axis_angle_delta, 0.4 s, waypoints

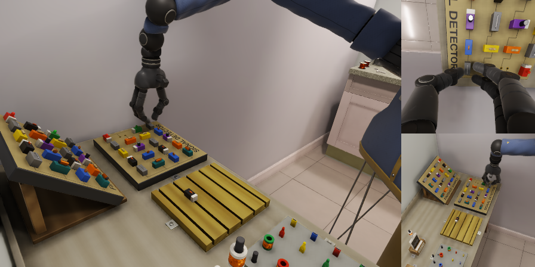R 890 -189 855, 4 3 -100, 69 72 5, 16, tips 0 -20 175, 15 19 177, -15 19 177. Base. Camera 667 663 1261, 4 -88 -47, -99 -8 7

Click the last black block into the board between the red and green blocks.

position: -7.2 13.3 1.0; rotation: -0.73 0.69 -0.03 1.0; gripper: 2.1; thumb: 0.0 -0.3 0.1; index: 0.0 0.1 0.1; middle: 0.0 0.1 0.1
base: 0.0 0.0 0.0
